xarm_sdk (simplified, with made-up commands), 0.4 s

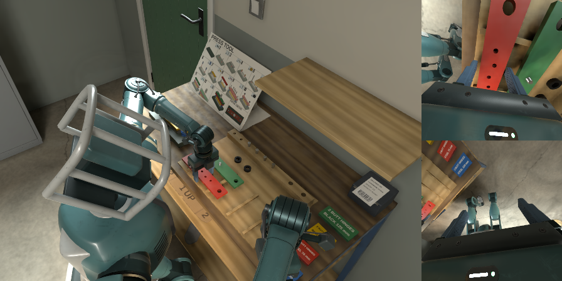R 375 -181 337, 0 0 -100, 0 -100 0, 110. L 286 349 28, 0 0 -100, 88 47 0, 62. Base. Camera 194 -481 1055, 10 70 -71, 99 -14 0
right.set_servo_cartesian([374.7, -181.4, 336.9, 180.0, 0.0, 0.0])
right.set_gripper_position(850)
left.set_servo_cartesian([285.9, 348.9, 28.1, -179.9, 0.0, 118.1])
left.set_gripper_position(476)
base.move(0.0, 0.0, 0.0)

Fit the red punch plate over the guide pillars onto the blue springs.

left.set_servo_cartesian([285.8, 349.0, 27.9, -179.9, 0.0, 117.8])
left.set_gripper_position(275)
base.move(-0.1, 0.2, 0.0)
